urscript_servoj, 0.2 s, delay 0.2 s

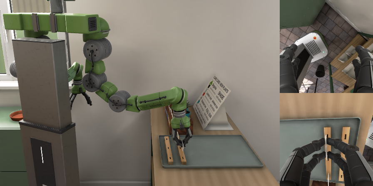R joints 84 -9 53 65 138 127 -64, 137 -641 108, 5 -11 -99, -42 90 -12, 0, tips 19 -7 146, 18 6 146, -18 7 146, -18 -6 146. L joints -10 -44 60 95 121 146 -78, 339 149 117, 0 0 -100, 87 -49 0, 126, tips 18 74 147, 18 -74 147, -18 -74 147, -18 74 147. Torso joints 774. Base. Camera -1125 -1023 797, 85 42 -31, 44 -90 -1
servoj([1.4674, -0.1615, 0.9208, 1.1290, 2.4005, 2.2098, -1.1087]) # right
rq_move(255) # right
set_thumb([0.019, -0.007, 0.146]) # right
set_index([0.018, 0.006, 0.146]) # right
set_middle([-0.018, 0.007, 0.146]) # right
set_ring([-0.018, -0.006, 0.146]) # right
servoj([-0.1798, -0.7621, 1.0506, 1.6661, 2.1189, 2.5507, -1.3549]) # left
rq_move(0) # left
set_thumb([0.018, 0.074, 0.147]) # left
set_index([0.018, -0.074, 0.147]) # left
set_middle([-0.018, -0.074, 0.147]) # left
set_ring([-0.018, 0.074, 0.147]) # left
set_torso([0.774])
set_base([0.000, 0.000, 0.0000])

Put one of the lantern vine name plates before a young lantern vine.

servoj([1.4544, -0.1590, 0.9176, 1.1281, 2.3956, 2.2067, -1.0957]) # right
set_thumb([0.019, 0.007, 0.138]) # right
set_index([0.018, -0.015, 0.135]) # right
set_middle([-0.018, -0.016, 0.133]) # right
set_ring([-0.018, 0.016, 0.134]) # right
servoj([-0.1764, -0.7436, 1.0512, 1.6431, 2.1182, 2.5527, -1.3595]) # left
set_base([0.049, -0.004, 0.0628])
